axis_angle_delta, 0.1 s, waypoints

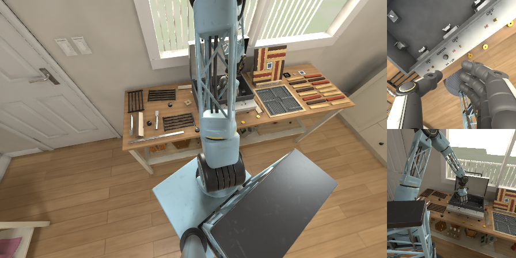R 415 -419 244, 0 0 -100, -90 -43 0, 40, tips 0 -33 176, 30 30 178, 0 30 178, -30 31 178. Base. Camera -5 161 954, 42 -32 -85, -60 -80 0

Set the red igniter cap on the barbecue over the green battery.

position: 0.0 0.1 -0.1; rotation: 0.22 0.59 0.78 0.1; gripper: 4.0; thumb: 0.0 0.0 0.0; index: 0.0 0.0 0.0; middle: 0.0 0.0 0.0; ring: 0.0 0.0 0.0
base: 1.3 0.0 -3.4
